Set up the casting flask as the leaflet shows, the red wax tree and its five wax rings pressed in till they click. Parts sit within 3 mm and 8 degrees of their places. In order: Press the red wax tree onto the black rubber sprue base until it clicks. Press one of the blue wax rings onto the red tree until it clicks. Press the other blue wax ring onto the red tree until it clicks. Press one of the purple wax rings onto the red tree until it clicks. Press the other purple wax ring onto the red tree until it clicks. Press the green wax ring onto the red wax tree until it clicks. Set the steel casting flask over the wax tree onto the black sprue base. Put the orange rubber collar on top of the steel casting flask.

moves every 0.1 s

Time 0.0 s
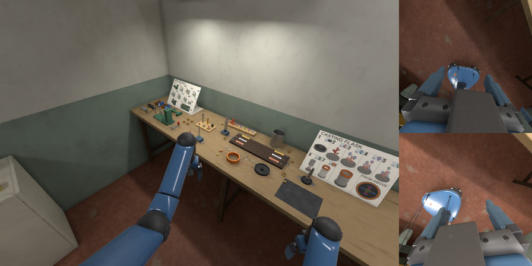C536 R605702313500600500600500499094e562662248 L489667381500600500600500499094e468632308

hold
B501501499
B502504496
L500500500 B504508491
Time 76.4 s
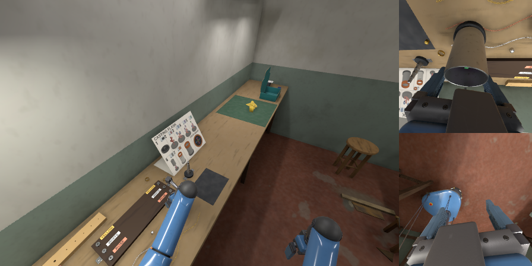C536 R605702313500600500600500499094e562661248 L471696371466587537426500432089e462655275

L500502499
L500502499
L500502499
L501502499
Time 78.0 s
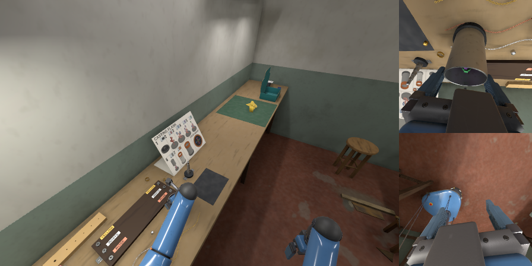C536 R605702313500600500600500499094e562662248 L471698371466586537426500432094e462655275

L500490500
L500481500
L500478498499499499500
L499479494498498498460
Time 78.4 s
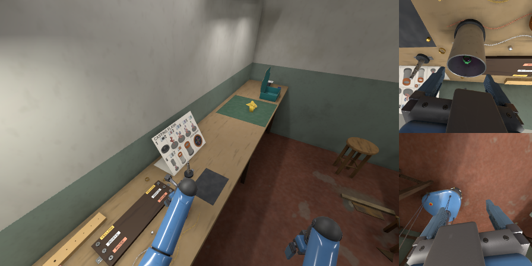C536 R605702313500600500600500499094e562662248 L471691371467587536427500432094e462655276

L497483483497496497460
L496488470496494496460
L495497458495493496460
L495506450495493495460
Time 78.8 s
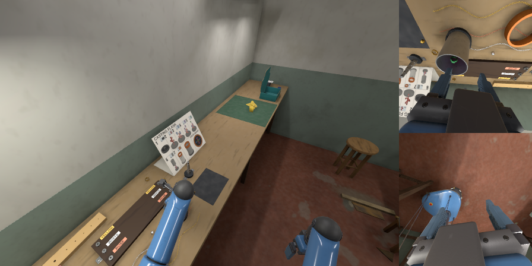C536 R605702313500600500600500499094e562662248 L469687356469591528433500426056e460657270

L495515449495493495473
L495522451496493496500
L495529453496494496500
L495532457496495496500
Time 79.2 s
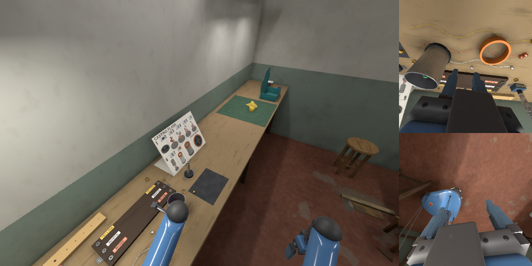C536 R605702313500600500600500499094e562662248 L468696338473594521440500420036e454661254

L494535465496495496500
L494535474497495496500
L495529485498496496500
L496521495
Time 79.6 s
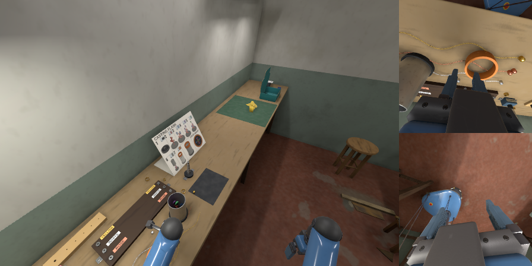C536 R605702313500600500600500499094e562662248 L465711326478596515446500416036e450662243

L498511500499499499500
hold
hold
hold
hold
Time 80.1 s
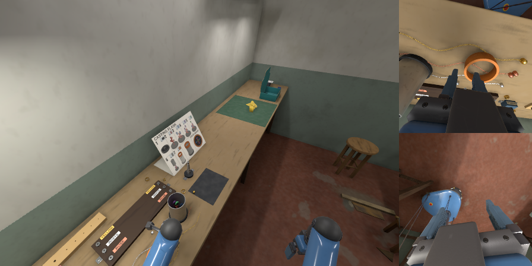C536 R604702313500600500600500499094e562662248 L465713326478597514446500416036e449662243

hold
L499500501
L499501501
hold
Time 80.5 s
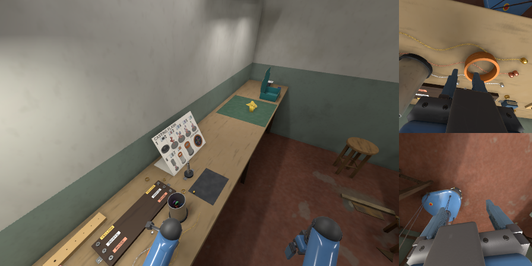C536 R605702313500600500600500499094e562662248 L465713326478597514446500416036e449662243

hold
hold
L498506500
L495513501
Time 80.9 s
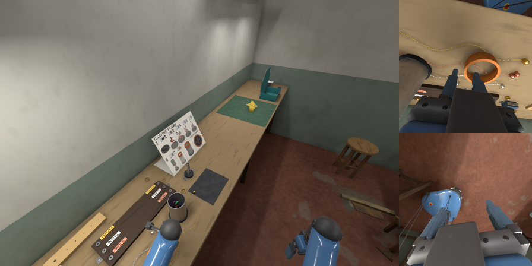C536 R605702313500600500600500499094e562662248 L464714326478596514446500416036e449662243

L494520502
L494523503
L495519503
L497513502
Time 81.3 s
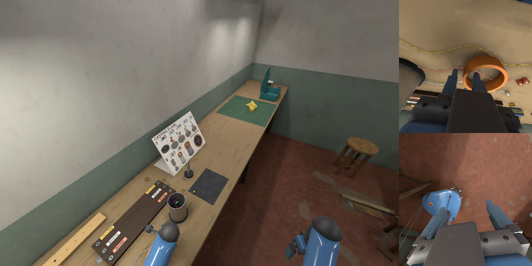C536 R605702313500600500600500499094e562662248 L462724327478597514446500416036e450662243

L499507501
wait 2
L500499500500500500464
hold
L500500500
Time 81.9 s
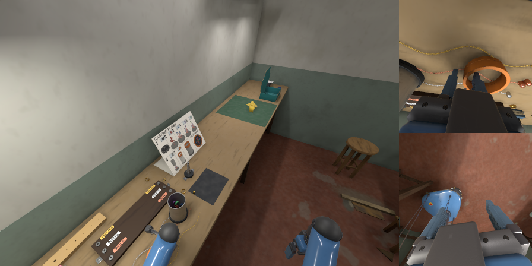C536 R605702313500600500600500499094e562662248 L461725328478597514446500416036e450662243

hold
hold
hold
hold
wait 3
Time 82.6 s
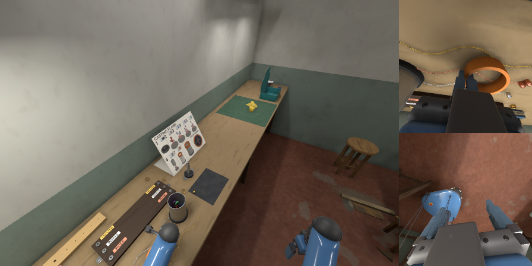C536 R605702313500600500600500499094e562662248 L461725328478597514446500416008e450662243

L500489500
L501477502
L504466511
L507459521
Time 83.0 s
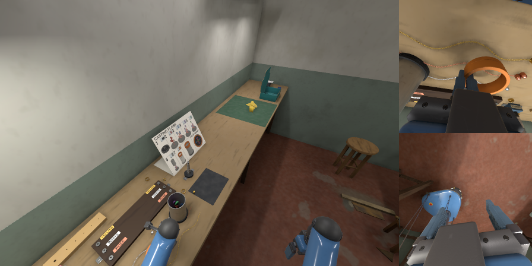C536 R605702313500600500600500499094e562662248 L462716330478597514446500416008e450662245

L510457529
L511459535
L513460537
L513461537
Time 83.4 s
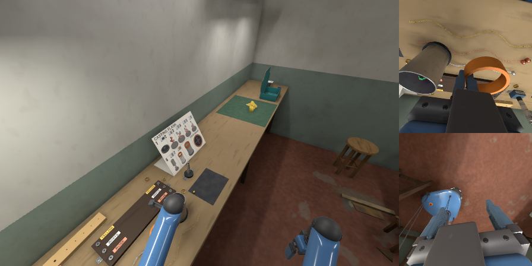C536 R605702313500600500600500499094e562662248 L467698344478597514446500416008e455660261

L514463538
L515466541
L516472544
L516480547
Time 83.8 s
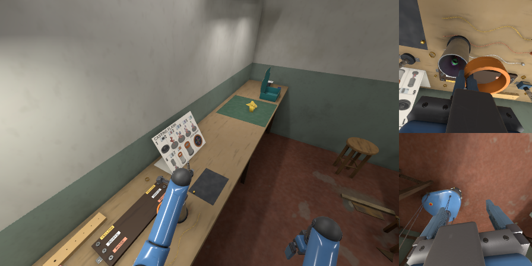C536 R605702313500600500600500499094e562662248 L473684362478597514446500416008e462652282

L515493545
L513505539
L508513524
L503516510
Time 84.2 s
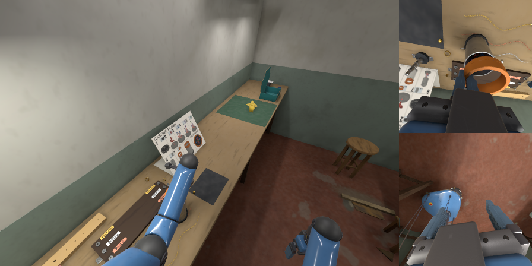C536 R604702313500600500600500499094e561661248 L478684378478597513446499416008e467643295

L500511502
L500504499
hold
hold
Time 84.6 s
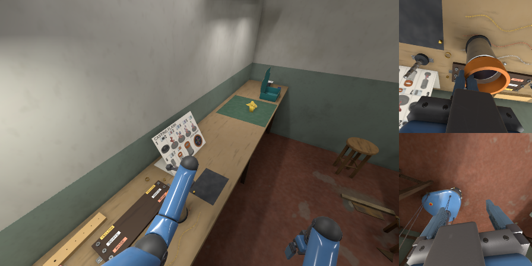C536 R605702313500600500600500499094e562662248 L479687379478597514446500416008e467643296

L500500500
L499502500
L499504499
L499504499
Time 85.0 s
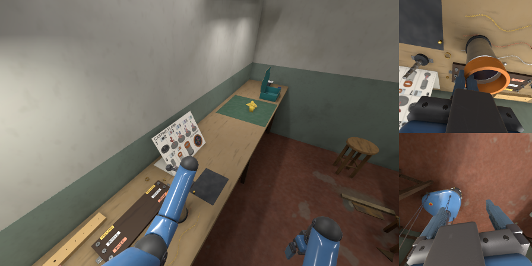C536 R604702313500600500600500499094e561662248 L479688379478597514446500416008e467643295

L500504500
L500504500
L500504500
L500504500
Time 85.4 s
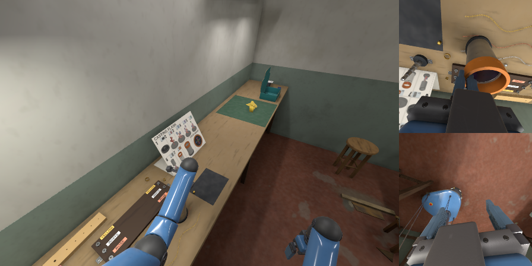C536 R605702313500600500600500499094e562662248 L479690379478597514446500416008e467643295

L500504500
L500504499
L500504499
L500504499
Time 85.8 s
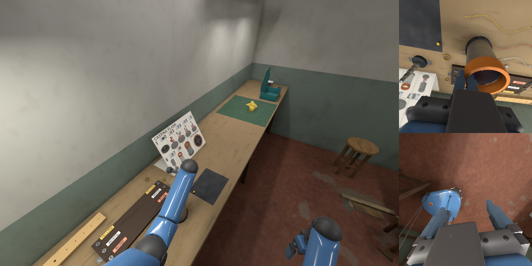C536 R605702313500600500600500499094e562662248 L479692379478597514446500416008e467643295

L500504500
L500504500
L500504500
hold
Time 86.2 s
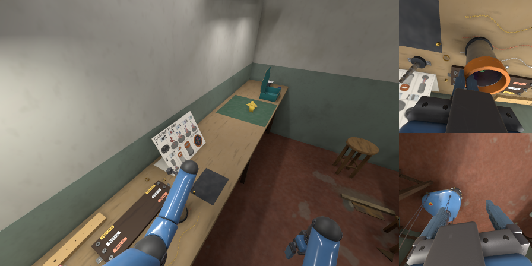C536 R605702313500600500600500499094e562662248 L479694379478596514446500416008e467643295

hold
hold
L500502500
L500500500499500500516
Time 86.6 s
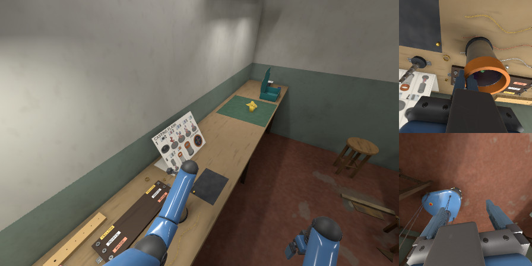C536 R605702313500600500600500499094e562662249 L479694379478596514446500416008e467643295

hold
hold
hold
hold
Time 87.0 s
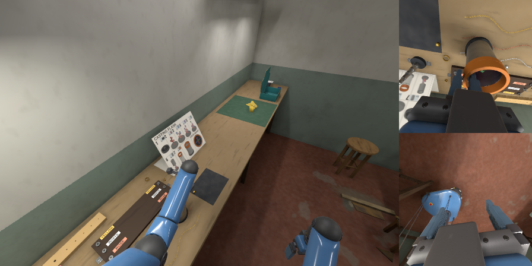C536 R605702313500600500600500499094e562662248 L479694379478597513446499416019e467643295

hold
L500498500
L500491499
L500483500
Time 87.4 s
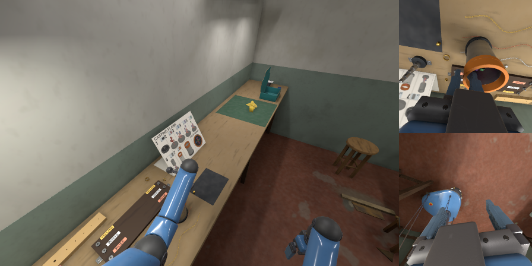C536 R605702313500600500600500499094e562662248 L479691379478597513446500416024e467643295

L499478500
L498474502500500500540
L495470508500500500540
L491467514500500500540
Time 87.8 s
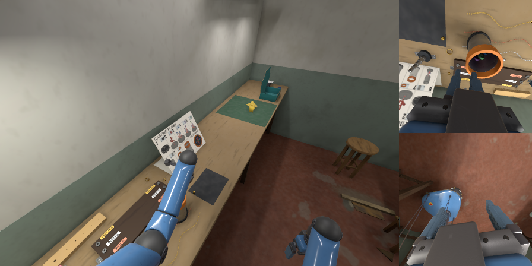C536 R605702313500600500600500499094e562662248 L477679381478597514446500416031e467641298

L488467518500500500540
L488470519500499500540
L491478516500500500540
L493485511500500500527
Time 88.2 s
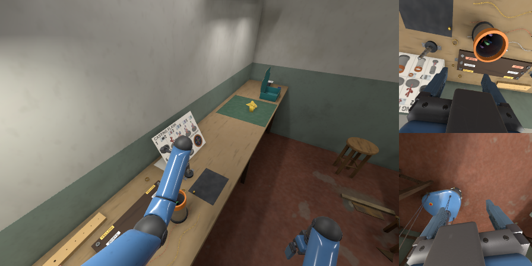C536 R605702313500600500600500499094e562662248 L473668388478597514446500416088e466634305

hold
L500497501
hold
hold
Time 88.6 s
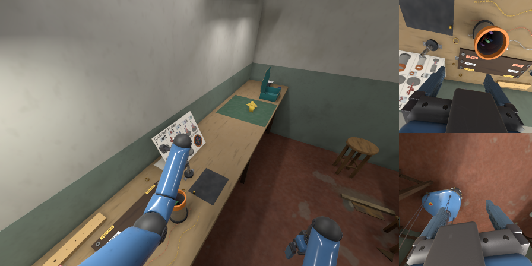C536 R605702313500600500600500499094e562662248 L472666389478597514447500415094e466633307

hold
hold
hold
hold
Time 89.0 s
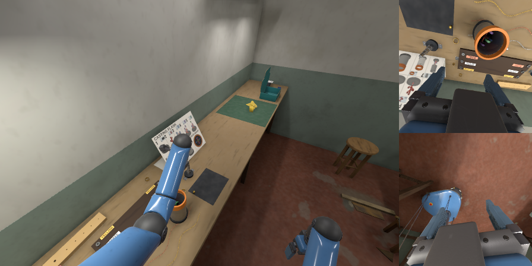C536 R605702313500600500600500499094e562662248 L472667389478597514447500415094e466633307

hold
hold
hold
hold
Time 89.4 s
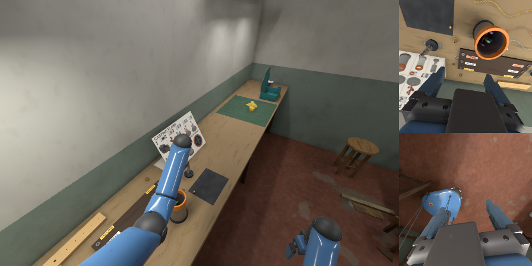C536 R605702313500600500600500499094e562662248 L472667389478597514447500415094e466633307

done
